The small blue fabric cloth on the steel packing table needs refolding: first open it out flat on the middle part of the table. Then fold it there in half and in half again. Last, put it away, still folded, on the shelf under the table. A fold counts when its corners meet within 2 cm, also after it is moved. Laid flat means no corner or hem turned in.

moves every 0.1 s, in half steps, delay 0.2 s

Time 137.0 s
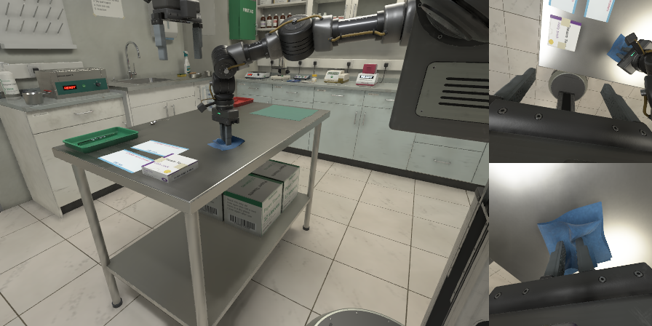C524 R483581477502600497440504580018e539493464 L461506425500600500554500584110e493434370

R500492504503500499495
R500456504
R499414502
R499386502
R501388498e509416521
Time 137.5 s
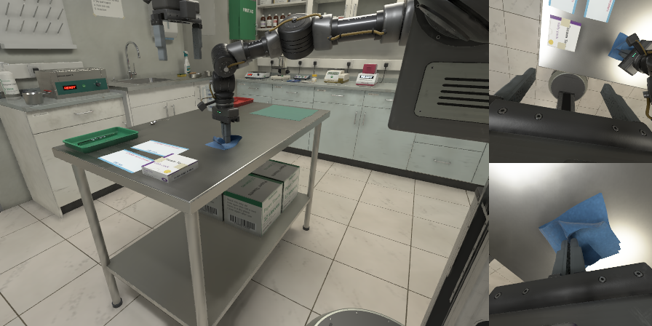C524 R483579477503600497440504580003e540490465 L460507425500600500554500584110e493434370

R503428499
R503472499
hold
hold
hold
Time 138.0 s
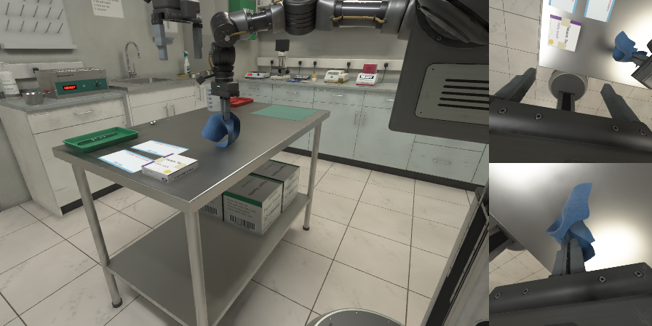C524 R483558477502600497439503579003e542475469 L461506425500600500554500584110e493435370

hold
hold
hold
hold
hold
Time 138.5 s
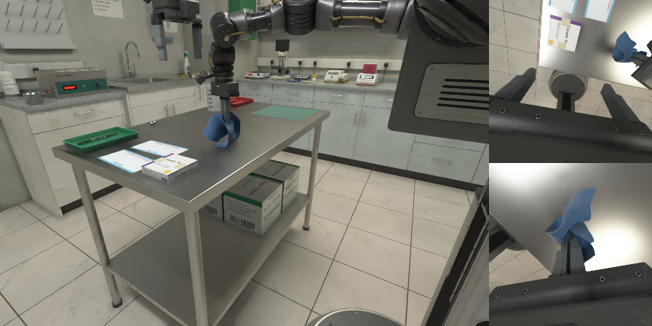C524 R483558477502600497439504580003e542475469 L460506425500600500554500584110e493435370

hold
hold
hold
hold
hold
